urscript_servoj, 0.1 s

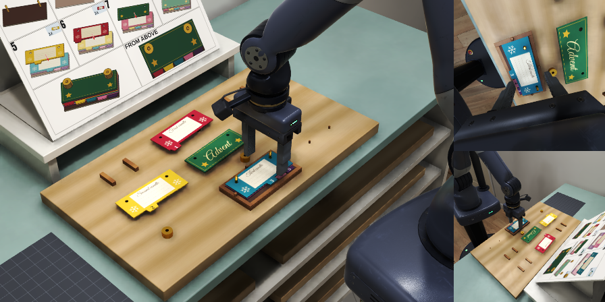R joints -23 32 108 -1 39 101, 395 140 66, 1 0 -100, 98 20 1, 64. Torso joints 539. Camera -330 701 843, 64 -43 -64, -57 -82 -2
servoj([-0.3982, 0.5634, 1.8884, -0.0092, 0.6797, 1.7712])
rq_move(107)
set_torso([0.539])

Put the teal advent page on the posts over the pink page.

servoj([-0.4644, 0.5709, 1.8040, -0.0098, 0.7584, 1.8460])
